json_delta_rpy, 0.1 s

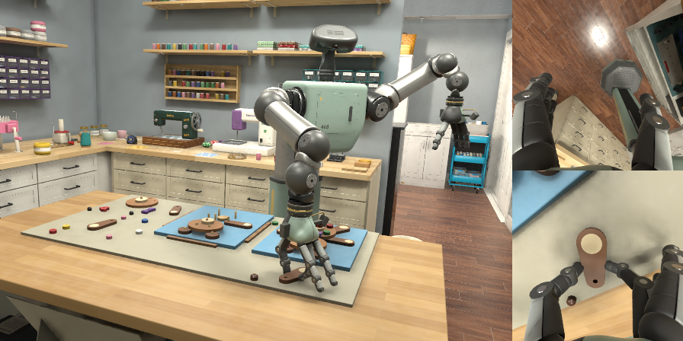R 638 -500 886, 0 1 -100, 97 23 0, 31, tips 0 -31 145, 23 95 136, 0 18 145, -23 93 137. L 372 350 1133, 0 0 -100, 0 -100 0, 126, tips 0 76 145, 23 -74 147, 0 -74 147, -23 -74 147. Base. Camera 1436 -1064 1324, -86 48 -19, 48 88 4

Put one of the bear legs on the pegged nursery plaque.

{"right": {"position": {"x": 0.4, "y": -0.4, "z": 5.3}, "grip": 0.13, "index": {"index_x": 0.0, "index_y": -1.8, "index_z": 0.9}, "ring": {"ring_x": 0.0, "ring_y": -1.2, "ring_z": 0.7}}, "left": {"position": {"x": 0.6, "y": -0.2, "z": -0.1}}}
